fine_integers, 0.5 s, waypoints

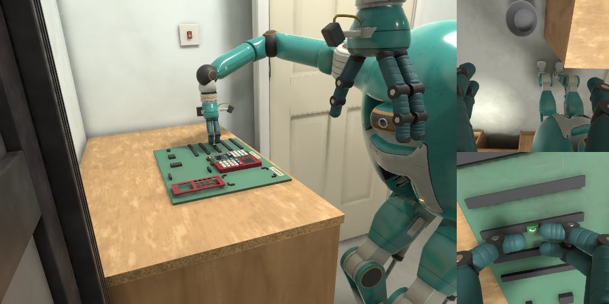R 488 -431 25, 0 6 -100, 10 99 6, 13, tips 0 -16 129, 12 15 130, -12 14 130. L 414 217 243, 0 0 -100, 0 -100 0, 126, tips 0 75 145, 12 -74 147, -12 -74 147. Base. Camera 735 570 354, -27 -90 -33, -95 31 -5
48832,-43080,2512,-1585,-31349,-918,1324,0,-1588,12934,1151,1461,13035,-1151,1432,13045,41363,21680,24252,31403,11,1,12610,0,7514,14544,1151,-7405,14655,-1152,-7406,14654,0,0,0

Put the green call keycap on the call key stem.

48836,-43065,1747,-1624,-31354,-926,1146,0,-1332,12931,1152,1218,13031,-1152,1188,13041,41360,21685,24253,31403,7,6,12610,0,7514,14544,1152,-7405,14655,-1152,-7406,14654,0,1,0
